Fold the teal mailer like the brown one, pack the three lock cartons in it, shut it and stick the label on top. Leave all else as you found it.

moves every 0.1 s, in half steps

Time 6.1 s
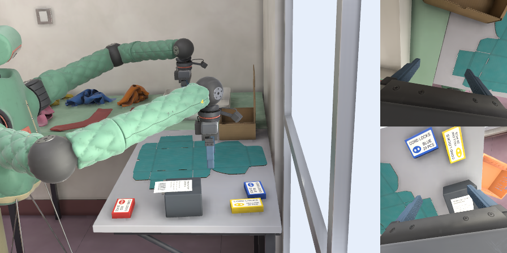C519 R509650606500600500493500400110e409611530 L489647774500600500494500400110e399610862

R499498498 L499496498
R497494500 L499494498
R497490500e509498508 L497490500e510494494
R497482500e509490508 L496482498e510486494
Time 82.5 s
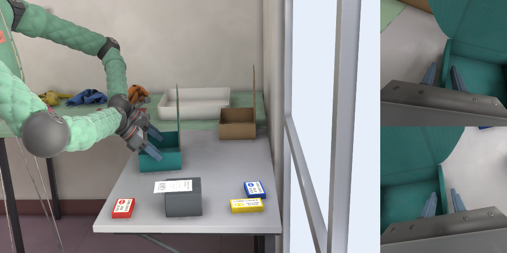C519 R465669666568573506514496401034e403599543 L463672723573568503505499400034e395598839

R464426488488468513500e514422467 L480458498
R462432467486468514500 L480456498
R462442446486468514500 L480456498501504502500
R465462427486468514500 L481456495507514505500e507470512
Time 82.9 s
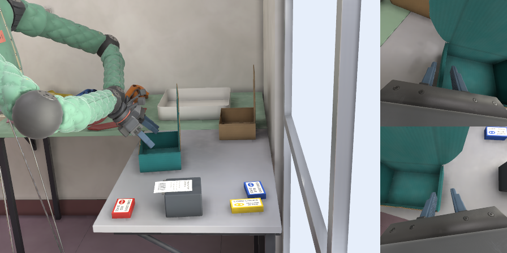C519 R458656662559580513534490406034e402582533 L459664723573568503505499400034e394595841

R470476418486466514540 L482454497511526509516e508452519
R475486414486468514540 L483458499512532514500e507444523
R476492413486470514540 L485456497510532515500e505444522
R478494412486468514533 L486454499512534514500e507440520
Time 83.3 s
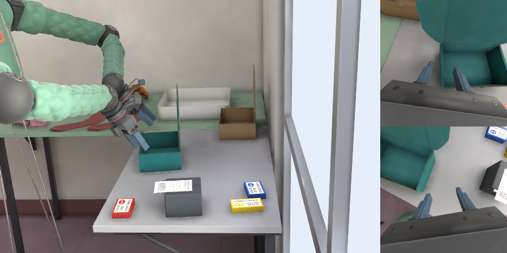C519 R451652642545588517559485421070e390567518 L455654722566575493482507402050e395584846

R478494414486468514500 L487454498512534514500
R478494414486470514500 L492454499512532514500
R478494412486470514500e452454465 L494452500510532515500
R476496413486468514500e454454468 L496454501510532515500
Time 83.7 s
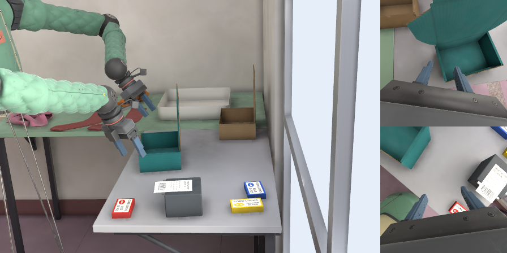C519 R447651623532593517577485438082e377556507 L454644722555582485458512410050e395571850

R478496414485468513500 L498454504512532514500
R477498417485470513500 L505456509512532514500
R477504417486470514500 L510458512512532514500e510442505
R477518420486468514500 L515460518512534514500
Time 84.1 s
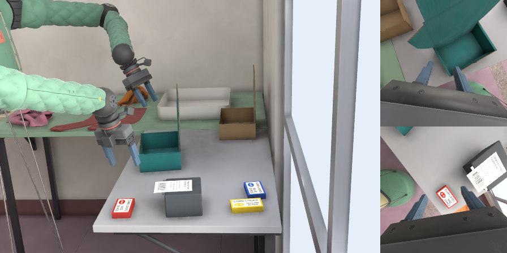C519 R442651605519597513591488459082e366550501 L455635723542589480436514424050e396559852

R480534430485468513500 L518462521512534514500
R487554453485468513500 L520466527512534514500
R495564481486468514500e551514523 L523470528512532514500
R497558497486468514500e565514531 L529476528510532515500
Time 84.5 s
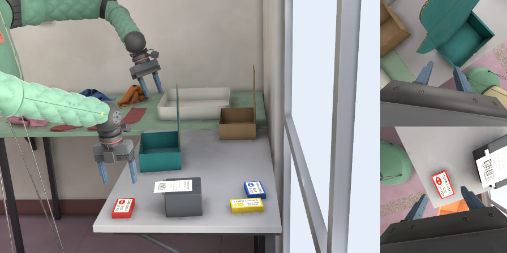C519 R440662594506600506598495483082e367551501 L459628728528594480418512444050e396550854

R498544501486470512500e563508531 L532478525510532515500
R498524501490482506500 L533482524512534514500
L535486520512534511500
L537492513510534512500e541484465
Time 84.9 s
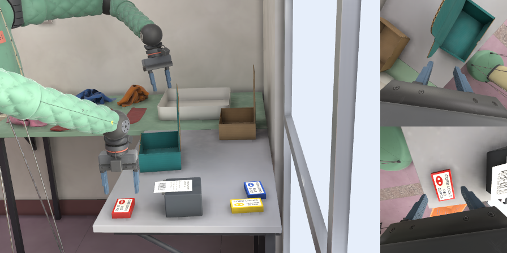C519 R440668594500600500600500497082e374552505 L468624733513598482406506466050e399545851

R496496501500500500500 L539500506512532514500
L541504505512532514500
L537510503510530512500
L529508504506520508500
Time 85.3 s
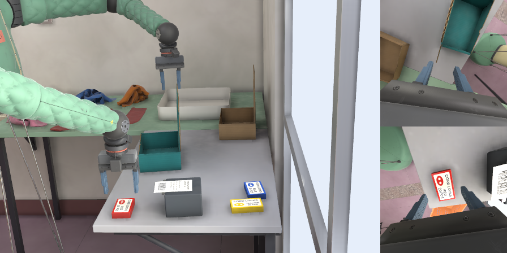C519 R440668594500600500600500497082e374551505 L476625734500599488401498490050e408543844

L521504503
L508500504502500499500
L501498504
hold
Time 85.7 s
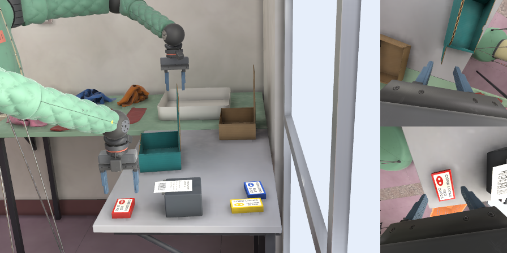C519 R440668594500600500600500497082e374551505 L479626734498599490400497493050e410543842

hold
hold
hold
L497498503
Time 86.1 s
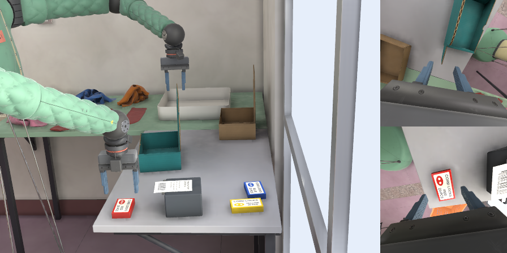C519 R440668594500600500600500497082e374551505 L480626734498599490400497493050e410543842

L497498505
R497496503
hold
hold
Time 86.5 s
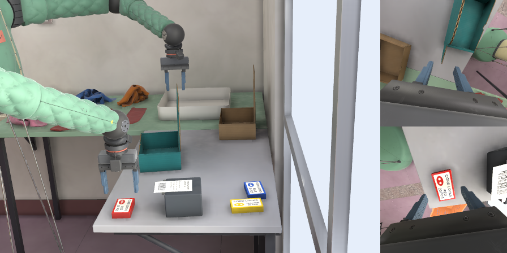C519 R440668594500600500600500497082e374551505 L479626735498599490400498493050e410543842

hold
R500534500
R502566499
R500572500
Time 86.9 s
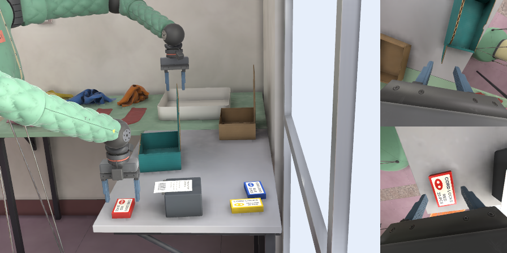C519 R440675594500600500600500497082e376555507 L479626735498599490400498493050e410543842

R497554500
R497526500
R497506500
hold
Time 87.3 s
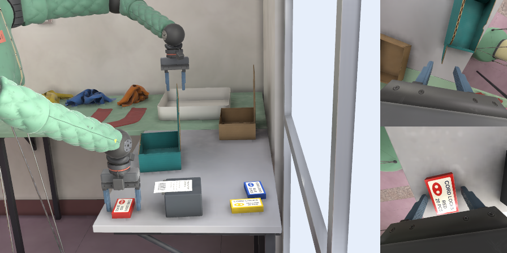C519 R440683594500600500600500497082e378558508 L479626735498599490400498493050e410543842

R497496503500500500471
hold
L498498501
hold
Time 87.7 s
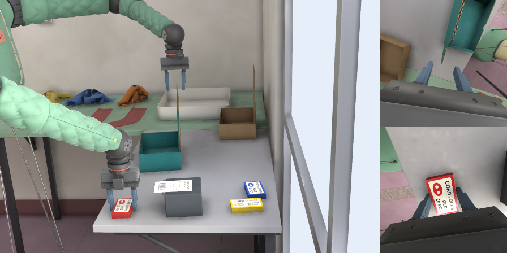C519 R440683594500600500600500497055e378558508 L479627735498599490400498493050e410543842

hold
hold
R497494500500502500500
R497476500500512500500
R498454501500524500500e499482496
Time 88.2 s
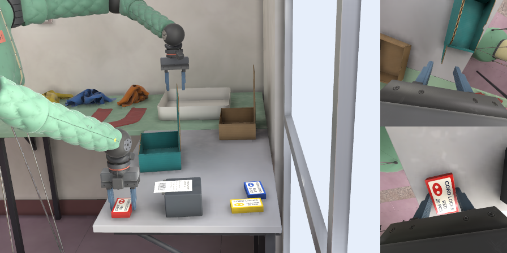C519 R440681594500600500600500494055e377558508 L479626735498599490400498493050e410543842

R500428503500530500500
R501410507500530500500
R501404523500530500500
R505406546500532500500
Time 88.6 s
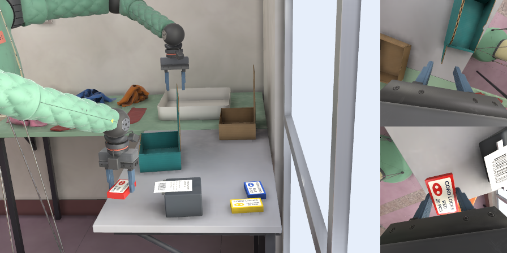C519 R440665596500600500596500472055e373552505 L479626735498599490400498493050e409543842

R511428575500532500500e558484532
R514456598500530500500 Le511502488
R518480608498530501500
R516490612500530500500
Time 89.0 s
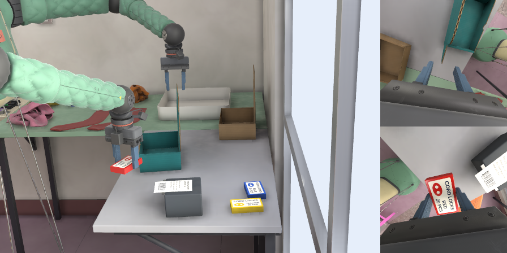C519 R444654615500600500587500450055e387549513 L480626735498599490400498493050e410543842

R515496611500530500500
R515494611500530500500
R515496611500530500500
R516496609502530499500e582526585
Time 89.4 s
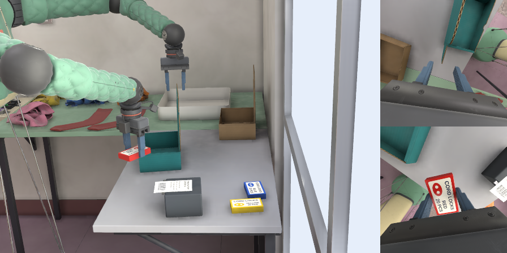C519 R448654638500600500573500432055e405555527 L479627735498599490400498493050e410543842

R516496612502530499500e582520591
R518496611500530500500
R518496611500530500500
R516498609502532499500e563528596
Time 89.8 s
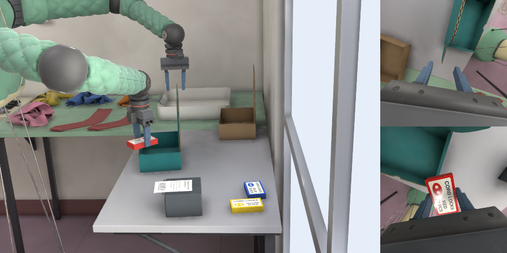C519 R452654662500600499556500417055e420560546 L479627735498599490400497493050e409543842

R516496606502530499500e558522597
R515496608502530499500
R515496608500530500500
R515498605500530500500
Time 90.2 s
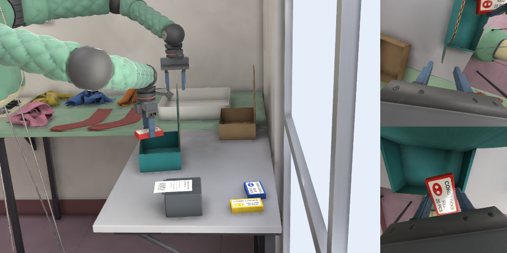C519 R456654685500600500536500407055e432564566 L479627735498599490400498493050e409543842

R515500602502530499500e537526600
R514508588502530499500e529524590
R509522558502530499500
R503532529502528499500
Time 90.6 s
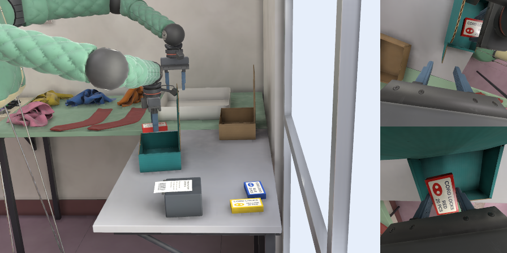C519 R459657704500600500514500401055e438569584 L479627735498599490400497493050e410543842

R501520507502518499500
R497506500
hold
hold
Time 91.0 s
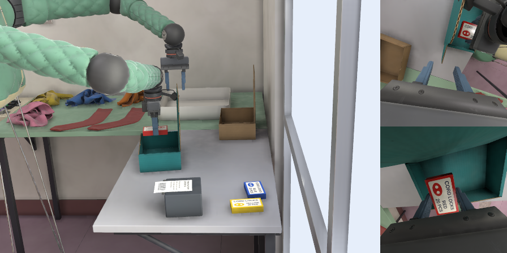C519 R459660706500600500506500400055e437572585 L479626735498599490400498493050e410543842

hold
hold
R497496497
hold
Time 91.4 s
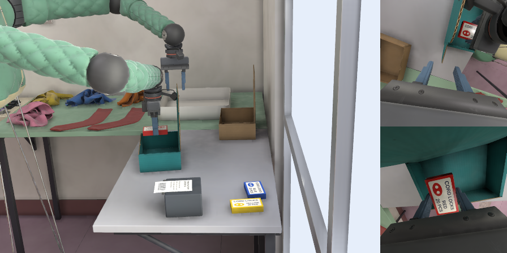C519 R459660706500600500506500400055e437572585 L479627735498599490400497493050e409543842

hold
R497496497
hold
hold
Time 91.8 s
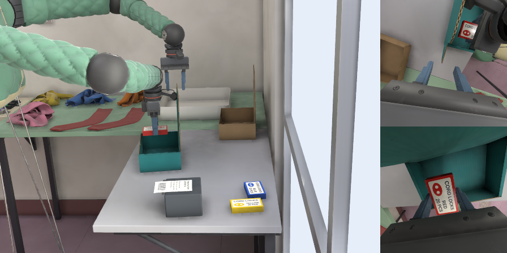C519 R459659705500600500506500400055e437572585 L479627735498599490400498493050e410543842

R500520497
R500546497
R500564497e495538519
R500568497e495538522
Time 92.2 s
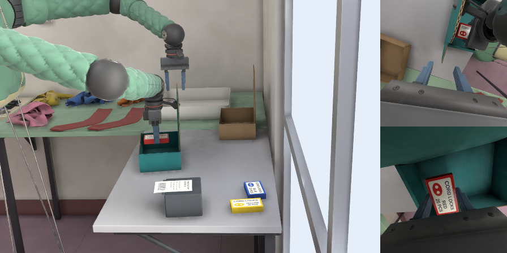C519 R459668705500600500506500400055e437577586 L479627735498599490400498493050e410543842

R499566498e495540525
R500554500
R497540497
R499522496499500498514
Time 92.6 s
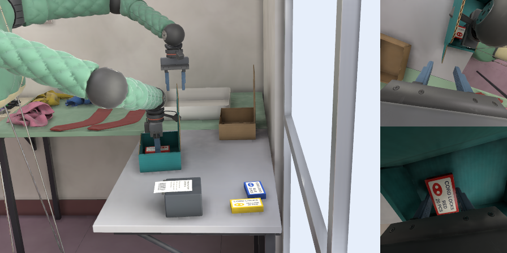C519 R460681705500600500506500400055e435583588 L479627735498599490400498493050e410543842

R499508498
hold
R497496500
R497492500500498500500
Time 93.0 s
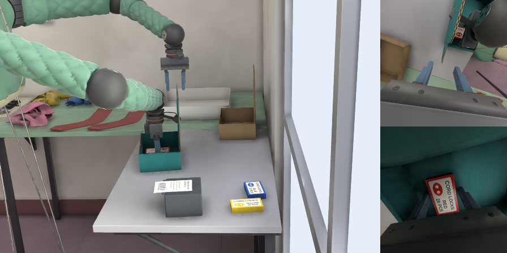C519 R460682705500600499506499400069e435584589 L479627735498599490400498493050e410543842

R499464498500488500500
R497432497500480500500
R498406494502474499500e512446487
R497396487500474500500e513436484
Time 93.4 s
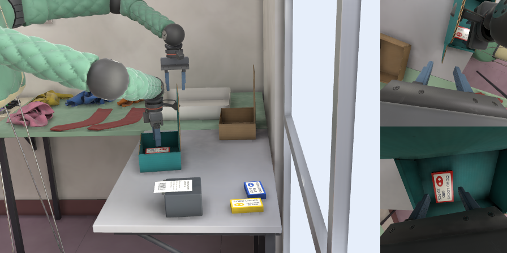C519 R460667705501600500521500402069e437576586 L479627735498599490400497493050e410543842

R500400463500474500500e504438465
R501418436501474502500e491448440
R505444410500474503500e480460423
R505466394498474501500e470474418
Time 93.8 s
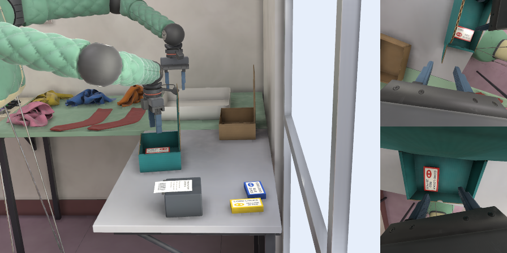C519 R461652690500600500540500408069e435563573 L479627735498599490400498493050e410543842

R504484387500474500500e462480412
R502492388500474500513e459480414
R505494391500474500500e458484423
R509492390500474500500e455484425
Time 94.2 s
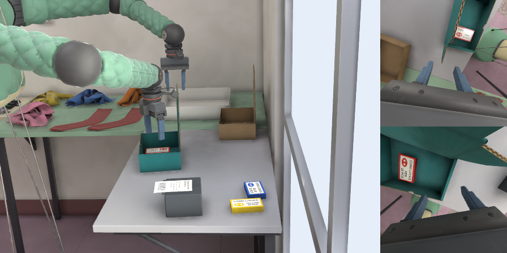C519 R462651666500600501557500418082e426558553 L479627735498599490400498493050e409543842

R518494391498474501500e456486432
R530494396497476500500e462486446
R551496402499474498500e470486458
R568494416500474500500
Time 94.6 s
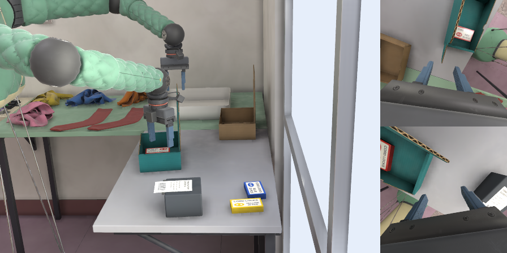C519 R471650645500600500572500431082e416554539 L479627735498599490400498493050e409543842

R585494431500474500500
R595496446500474500500
R599498459500474500500e524500529
R603496461499474498500 Le512500487
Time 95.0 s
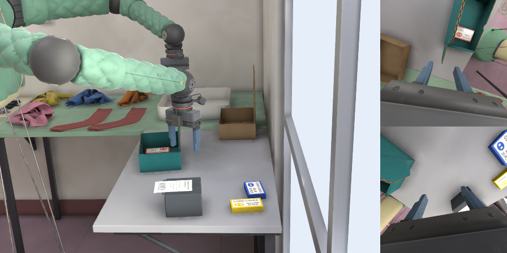C519 R491650633499600501584501446082e416552539 L479627735498599490400497493050e409543842

R601494462499474498500
R601494462499474498500
R600496460499474498500
R603494461500474497500
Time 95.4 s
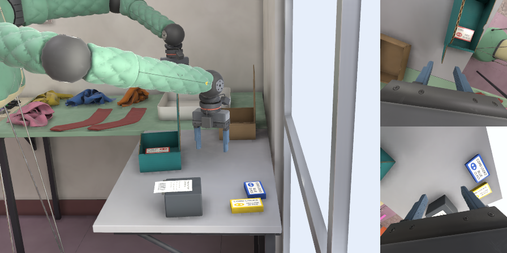C519 R514649625500600500593500463082e421553545 L479627735498599490400498493050e409542842

R603496461500474497500e539520562
R601500462499474498500e542520572
R601508462499474498500e546530582
R589526466499474498500e542544587
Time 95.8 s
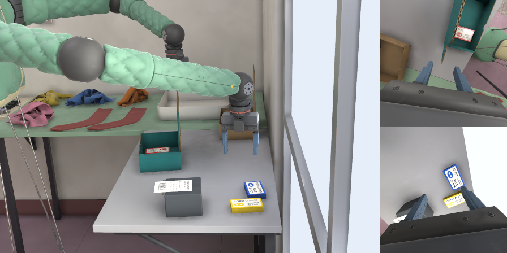C519 R536651616500600500598500482082e427556556 L479627735498599490400498493050e409542842

R567550475499474498500e537554587
R537570488499474498500e525560576
R513572494500474497500e522560563
R500558497502476499500
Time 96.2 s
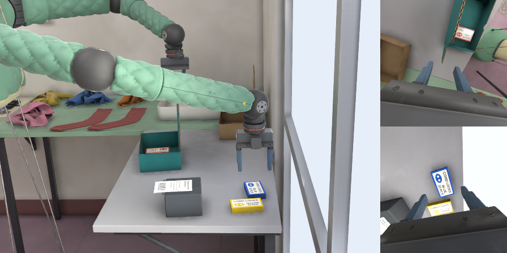C519 R544663614500600500600500499082e432564567 L480627735498599490400497493050e409542842

R497530500499484498500
R494510500499494498500
hold
R497496500
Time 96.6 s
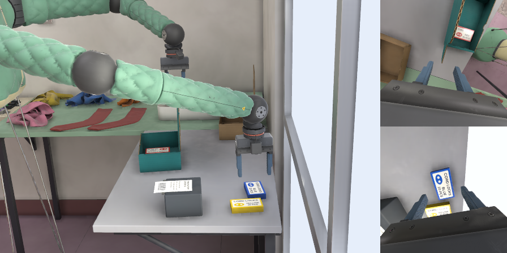C519 R543668614500600500600500506082e432567568 L479626735498599490400498493050e409542842

hold
hold
R497534500
R496570501
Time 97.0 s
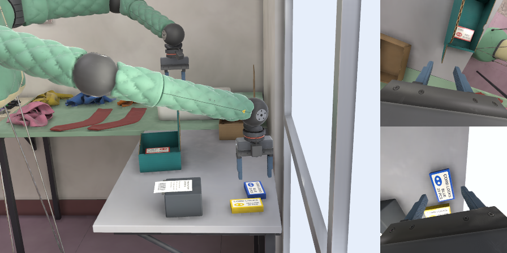C519 R543673614500600500600500506082e432569569 L479626735498599490400498493050e409542842

R494576502
R497552500e512546558
R497526500
hold
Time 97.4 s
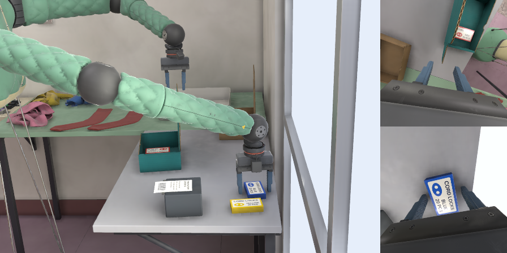C519 R544683614500600500600500506082e432576575 L480627735498599490400497493050e409542842

hold
R497494497500500500470
R497496497
hold
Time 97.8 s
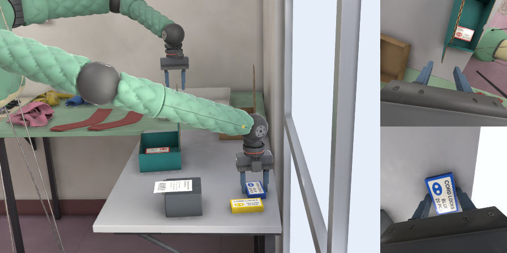C519 R543683614500600500600500506055e432576575 L479626735498599490400498493050e409542842

hold
R497494500500502500500
R497478500500512500500
R497454500500524500500
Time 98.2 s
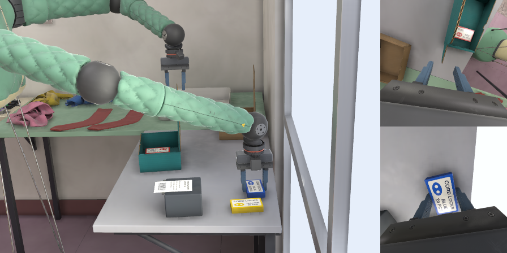C519 R543680614500600500600500500055e432575574 L480627735498599490400497493050e409542842

R497428497500530500500
R493412501500530500500e507464496
R478402505500530500500e503452482
R459404514502530499500
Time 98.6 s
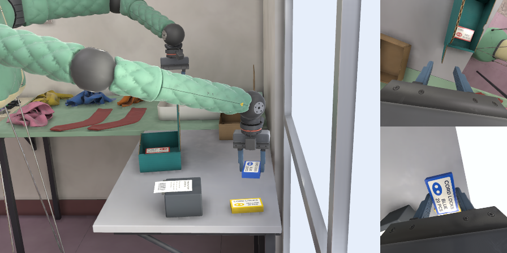C519 R541662615500600500597500477055e431564566 L479627735498599490400498493050e409542842

R430428520500530500500
R408456528501530502500e477478454
R398478534501530502500e479484460
R398492534501528502500
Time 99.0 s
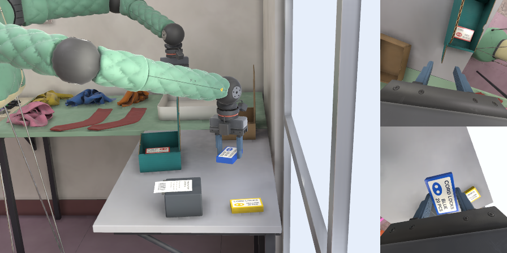C519 R522654622501600500590499456055e425556552 L479627735498599490400498493050e409542842

R393500535501530502500
R395498536501530502500
R392498536500530500500e486500480
R390498537500530500500e486502483
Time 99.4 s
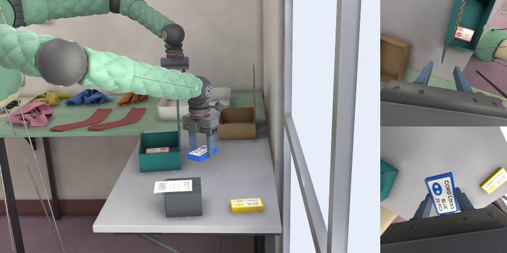C519 R500654629501600500578499437055e419554543 L479627735498599490400497493050e409543842

R392498536501530502500e487506485
R392502536500530503500e488508486
R399500541501528502500e494510492
R401496550501530502500
